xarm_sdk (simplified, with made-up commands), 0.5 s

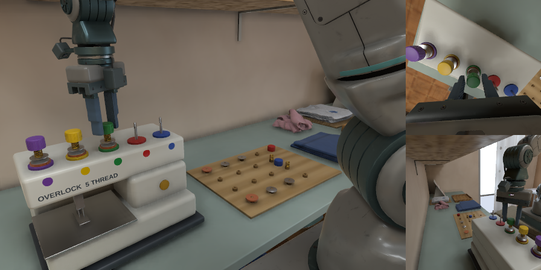R 501 207 255, 0 0 -100, 60 -80 0, 37. Base. Camera -44 329 418, 79 -51 -34, -55 -83 -2
arm.set_servo_cartesian([500.8, 206.8, 254.6, -179.8, -0.1, 37.2])
arm.set_gripper_position(283)
base.move(0.0, 0.0, 0.0)

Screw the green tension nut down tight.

arm.set_servo_cartesian([500.7, 206.7, 255.8, -179.4, -0.4, 57.7])
